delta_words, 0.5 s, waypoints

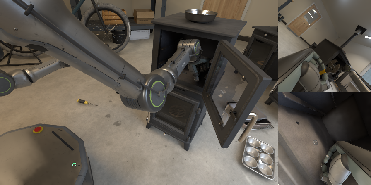R 331 411 696, 41 91 -11, 41 -8 91, 1, tips 20 41 128, 22 66 129, 7 53 75, -12 51 67, -27 50 61. L -150 322 759, 81 0 -59, -58 18 -80, 4, tips 20 -39 129, 22 -68 130, 8 -53 74, -12 -52 66, -26 -50 60. Camera 921, 2 59 81, 100 -3 0

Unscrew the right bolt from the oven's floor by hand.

R down 1 ccw 1 tipleft 1 close 1t504524484i505478486m500500500r499501501l500500500 L right 1 close 4t504476487i506524482m500501501r500500500l501501501
